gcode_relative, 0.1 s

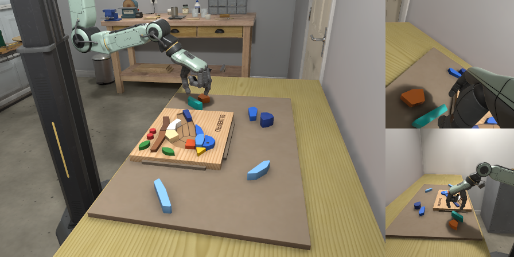R 471 -174 92, 4 0 -100, 91 -41 4, 33, tips 20 20 149, 19 92 150, 8 52 90, -13 49 80. Base. Camera 390 -1269 509, 5 88 -47, 100 -7 -4

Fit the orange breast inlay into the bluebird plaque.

G91 G1 X2.9 Y7.3 Z-0.2 A0.1 B-0.1 C4.0 S33.1
